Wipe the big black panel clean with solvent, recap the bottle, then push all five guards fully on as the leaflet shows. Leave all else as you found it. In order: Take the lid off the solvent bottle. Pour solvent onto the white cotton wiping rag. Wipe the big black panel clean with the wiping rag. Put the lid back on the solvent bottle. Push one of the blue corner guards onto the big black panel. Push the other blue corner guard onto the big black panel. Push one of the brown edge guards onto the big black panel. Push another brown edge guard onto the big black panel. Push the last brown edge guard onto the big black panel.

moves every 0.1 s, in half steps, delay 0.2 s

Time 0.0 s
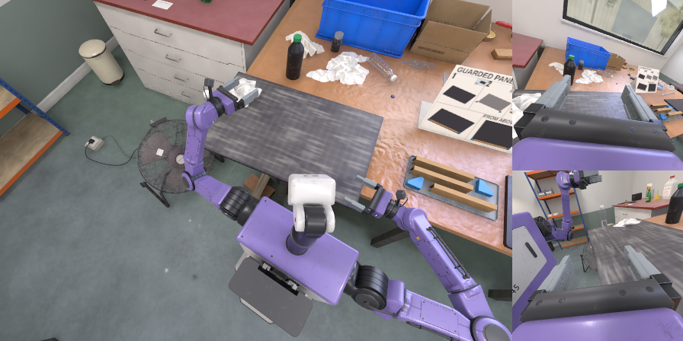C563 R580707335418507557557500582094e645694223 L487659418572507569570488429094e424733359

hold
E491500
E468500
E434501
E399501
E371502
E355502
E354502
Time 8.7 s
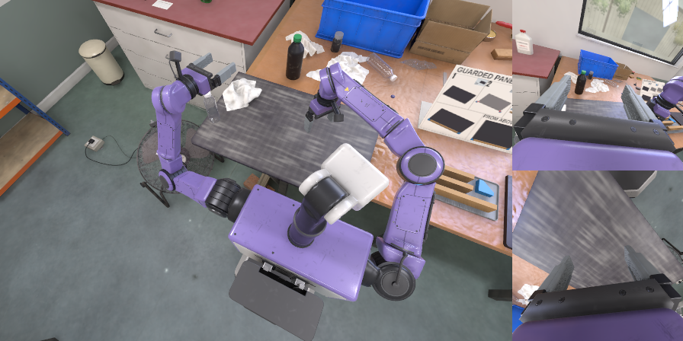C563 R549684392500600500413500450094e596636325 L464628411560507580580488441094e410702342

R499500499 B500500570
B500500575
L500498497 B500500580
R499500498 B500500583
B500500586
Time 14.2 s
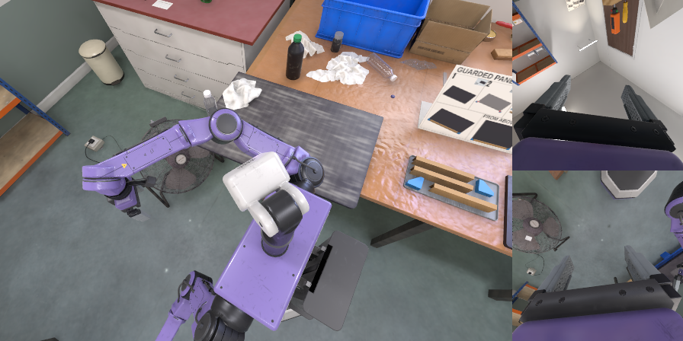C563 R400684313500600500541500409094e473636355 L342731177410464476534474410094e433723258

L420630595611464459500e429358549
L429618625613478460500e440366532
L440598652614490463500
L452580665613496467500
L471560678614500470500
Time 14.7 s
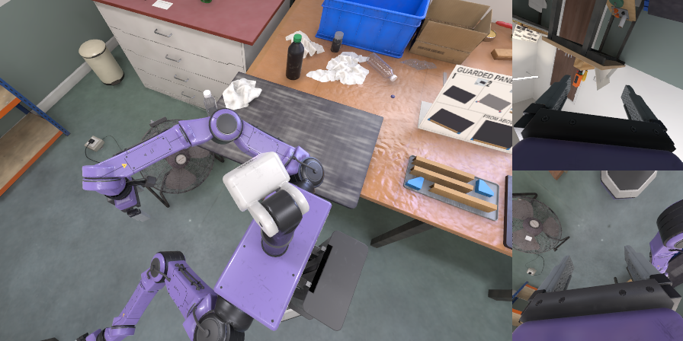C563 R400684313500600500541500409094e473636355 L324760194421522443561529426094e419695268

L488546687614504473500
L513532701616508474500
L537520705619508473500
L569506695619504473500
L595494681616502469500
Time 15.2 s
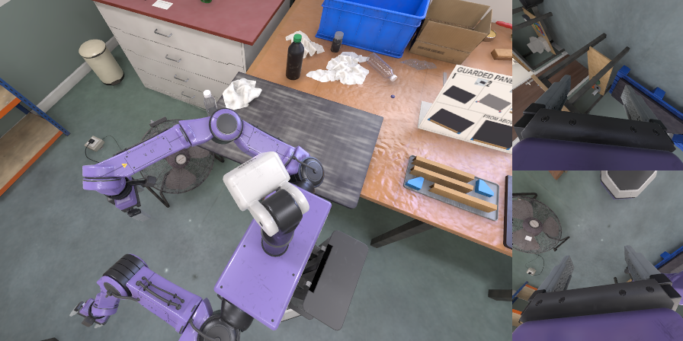C563 R400684313500600500541500409094e473636355 L321772232431571484571562465094e403661246

L619478661612498469500
L633460639608496468500
L641434613602492469500
L640410589596492471500
L634384563590492476500
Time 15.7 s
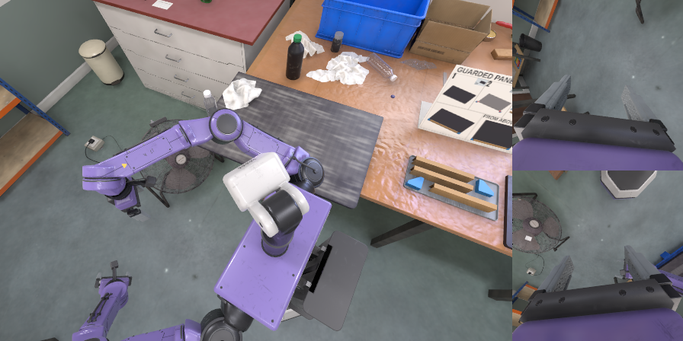C563 R400684313500600500541500409094e473636355 L343769269447572545584552516094e405666199

L625366540584492479500
L617350520577496486500
L612344509570500489500
R500500500 L606350503560504492500
L600364502550506493500
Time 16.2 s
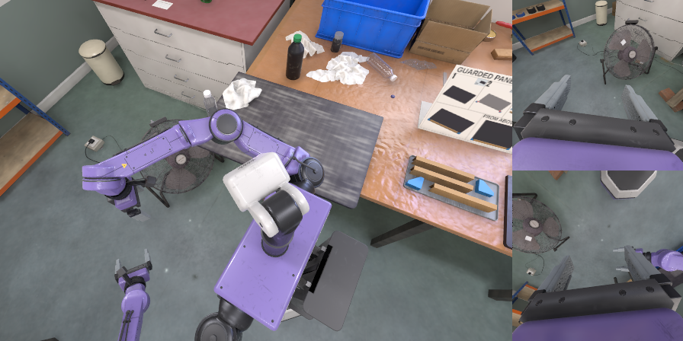C563 R400684313500600500541500409094e473636355 L370743281453541578588518544094e426677170

L585390502538508497500
L568416502530508498500
L545450501
L523476501510504499500
hold
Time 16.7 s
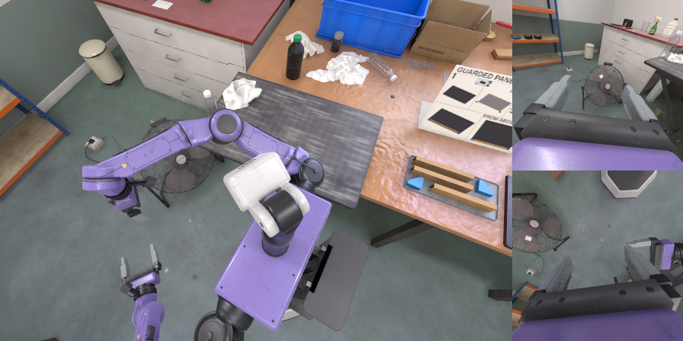C563 R400684313500600500541500409094e472636355 L387718281458516589590501543094e438672161

hold
hold
hold
hold
B502500500
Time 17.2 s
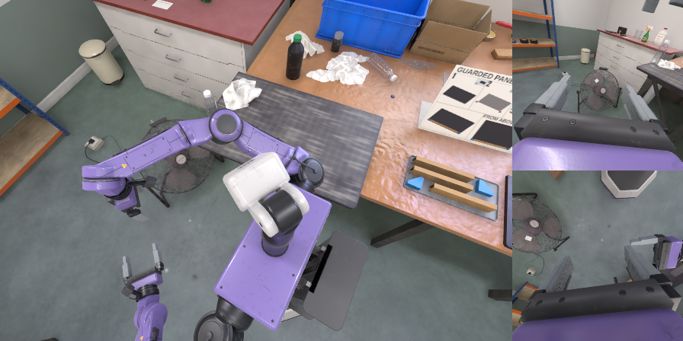C563 R400684313500600500541500409094e472636355 L389716281459514590591500542094e439672161

B508500500
B518500500
R498502503 B529500499
B539500498
B547500498
B555500497
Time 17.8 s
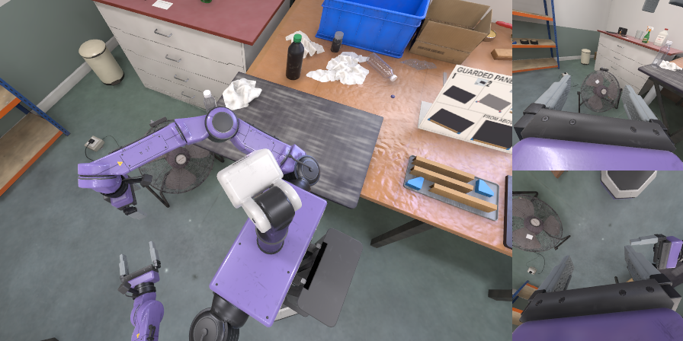C563 R396683315500600500541500409094e467636358 L385716283459514590591500542094e434672164

B562500497
B568500497
B572500497
B574500496
B576500496
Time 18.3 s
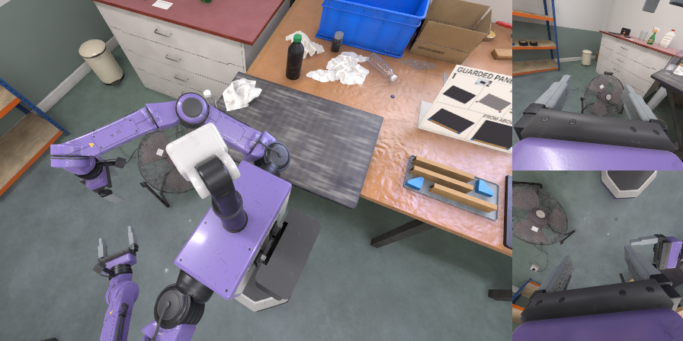C563 R368684332500600500540500409094e438636376 L357716300459514590591500541094e402672182

B576500497
B575500497
B571500496
B567499496
B561499497
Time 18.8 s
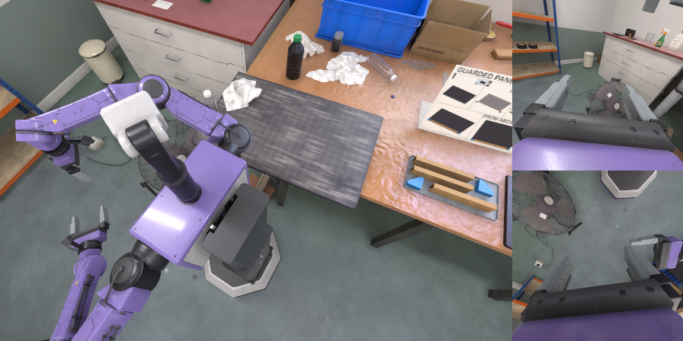C563 R336684353500600500539500408094e406636395 L325717321460514591592500540094e369672201

B555500499
B547500501
B538500499
B528500498
B518500499
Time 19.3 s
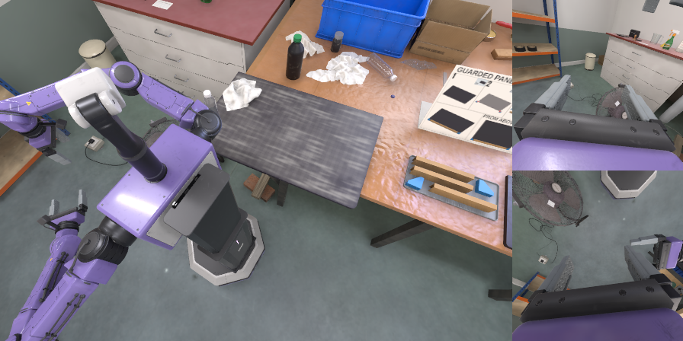C563 R312684368500600500539500408094e385636408 L301717336461514591592500539094e346672215

hold
B502500496
B499500490
B499500480
B499500471
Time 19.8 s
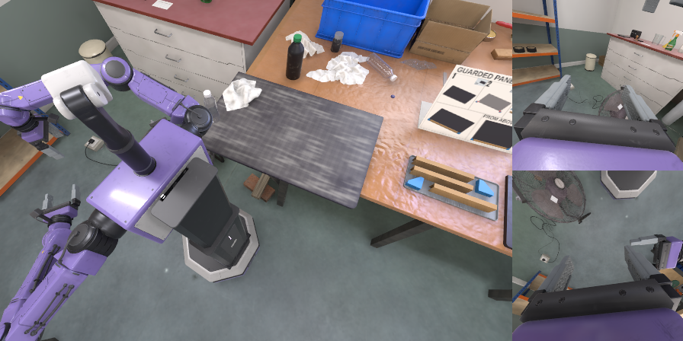C563 R308684372500600500538500407094e382636411 L296716340462514591592500538094e340672219

R500500504 B500500462
L500500504 B500500454
L501500503 B500500447
R502500501 B499500440
R501500503 B499500434
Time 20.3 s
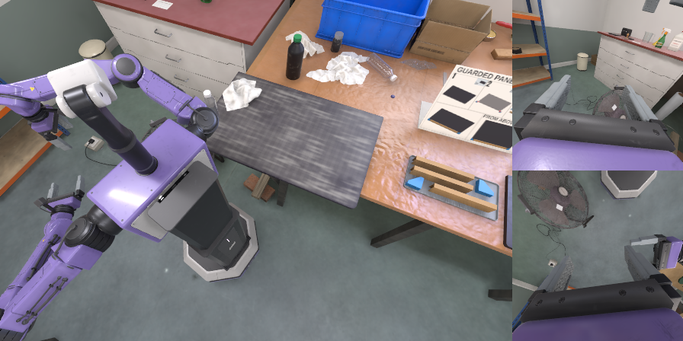C563 R314684385500600500526500404094e394636416 L298717356473514595596500527094e327672231

B499500428
B500500423
R501500502 L501500502 B500500418
B500500415
B499500412
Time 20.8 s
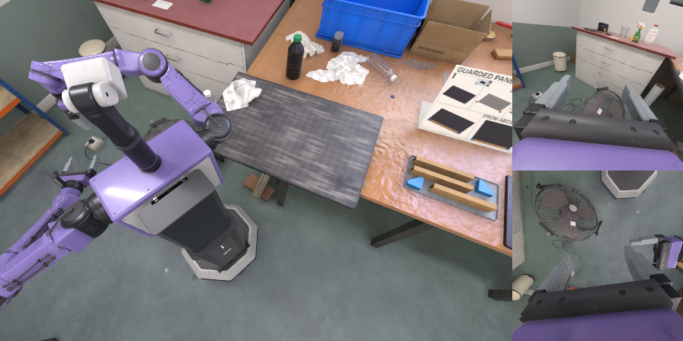C563 R332684410500600500503500400094e418636421 L310717384497514599600500503094e307672258

B499500410
B499500408
B499500408
B499500409
B499500411
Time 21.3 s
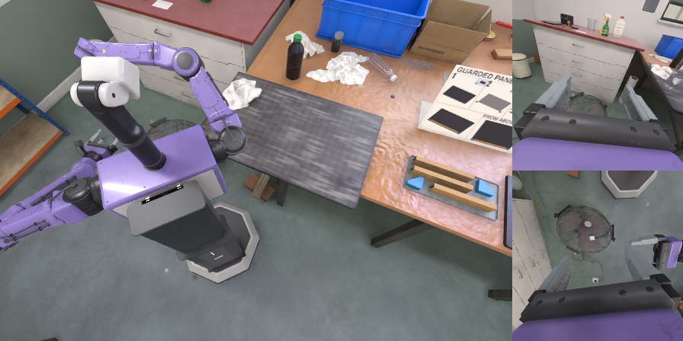C563 R363684434500600500472500404094e448636418 L333717416527514595596500473094e292673297

B500500413
B500500416
B500500420
B499500425
B499500431
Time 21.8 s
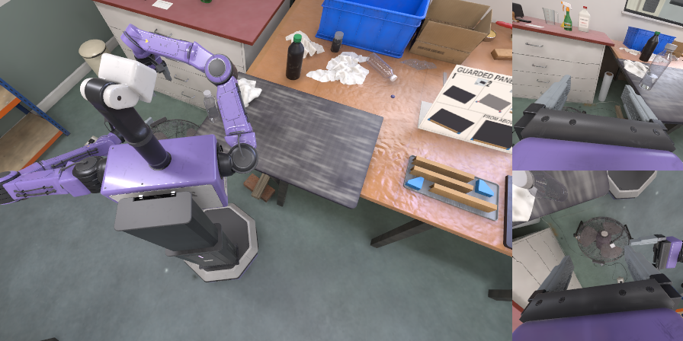C563 R398684447500600500445500417094e474636406 L365717439554514583584500445094e290673337

B499500437
B500500444
L497500499 B500500451
R497500500 B500500459
B499500467
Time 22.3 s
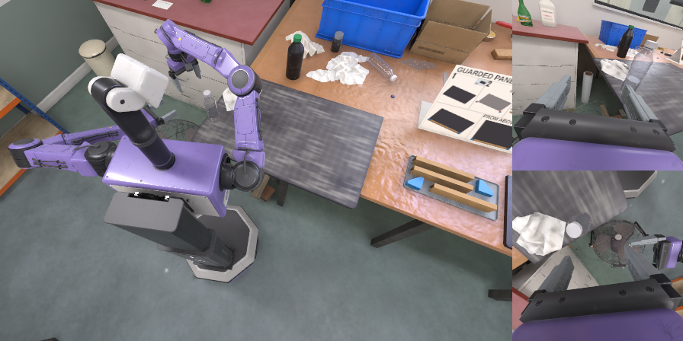C563 R426684449500600500428500431094e490636394 L392717449571514569569500428094e295673365

B500500475
B500500483
R497500500 L497500500
R499500501 L497500500
hold
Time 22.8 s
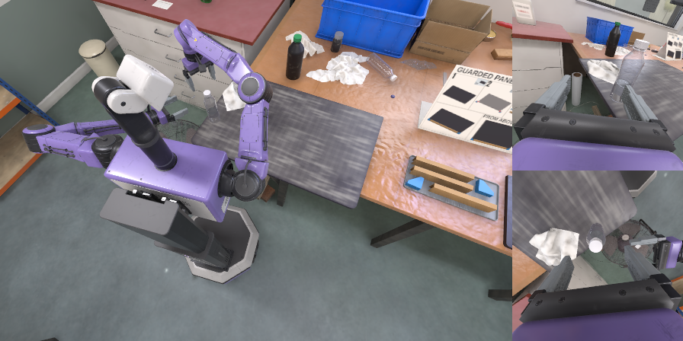C563 R437684448500600500421500438094e495636388 L404717451577514562562500422094e299672375

hold
hold
hold
L534512490500502500500
R500502500500500500493 L567526482500506500500
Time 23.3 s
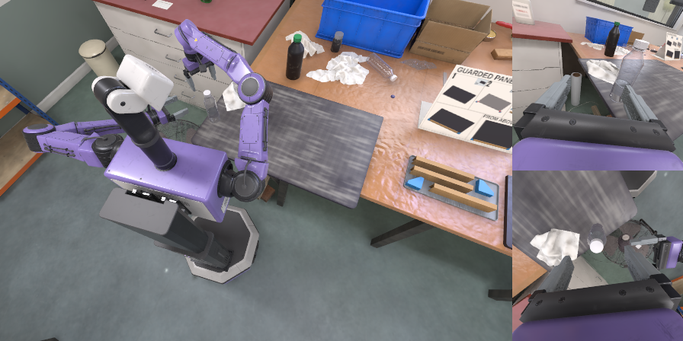C563 R437684448500600500421500438094e495636388 L403717451577514562562500422094e299672374

R499520501 L596538472500508500500
R500540506 L600540473500508500500
R500554506500500500493 L599536478499508501500
R500554506 L593530489
R497546503500500500493 L585522501499504501500
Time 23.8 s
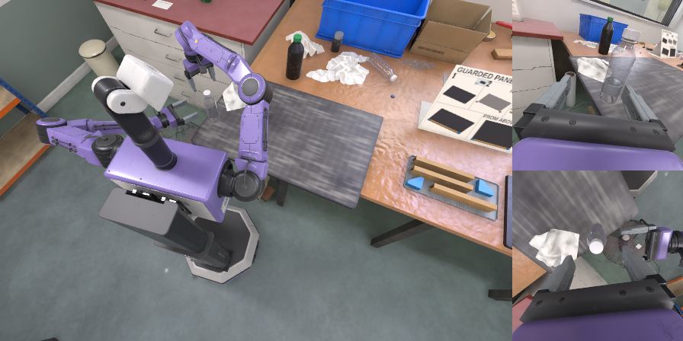C563 R437688449500600500422500438080e496639389 L418722447580513558559500419094e305678390

R499540501 L576516512500502500500
R499534501500500500493 L567508523
R500532500 L557502529
R500526500500500500494 L547500530e542512540
R501520499 L538500527e533510530
